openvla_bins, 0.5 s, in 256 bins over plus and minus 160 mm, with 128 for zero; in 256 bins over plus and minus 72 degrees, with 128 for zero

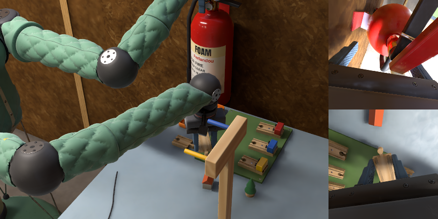R 120 106 1494, 5 77 63, -99 11 -6, 39. L 143 -362 1692, 4 77 63, -34 61 -72, 110. Camera 1109, -4 -77 -63

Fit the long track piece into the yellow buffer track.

166 125 141 125 76 85 68 128 128 128 128 128 128 255
